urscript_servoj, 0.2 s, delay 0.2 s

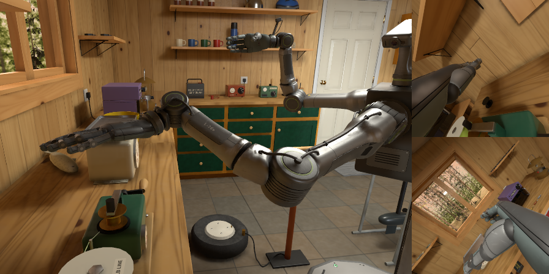R joints 79 15 97 47 -79 94, 705 46 1403, 7 99 -11, 100 -7 0, 114, tips 18 -13 147, 25 124 148, 5 125 149, -15 125 145, -33 123 122. L joints 27 76 81 12 -83 54, 588 904 1062, 7 51 -86, -36 -79 -50, 35, tips 66 -123 89, 32 -171 116, 5 -182 122, -21 -173 116, -47 -143 105. Torso joints 619. Camera 30 1237 1330, 57 -77 -28, -81 -59 1
servoj([1.3787, 0.2668, 1.6963, 0.8254, -1.3872, 1.6474]) # right
rq_move(0) # right
set_thumb([0.018, -0.013, 0.147]) # right
set_index([0.025, 0.124, 0.148]) # right
set_middle([0.005, 0.125, 0.149]) # right
set_ring([-0.015, 0.125, 0.145]) # right
set_little([-0.033, 0.123, 0.122]) # right
servoj([0.4711, 1.3324, 1.4131, 0.2100, -1.4571, 0.9340]) # left
rq_move(176) # left
set_thumb([0.066, -0.123, 0.089]) # left
set_index([0.032, -0.171, 0.116]) # left
set_middle([0.005, -0.182, 0.122]) # left
set_ring([-0.021, -0.173, 0.116]) # left
set_little([-0.047, -0.143, 0.105]) # left
set_torso([0.619])

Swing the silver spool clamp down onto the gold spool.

halt
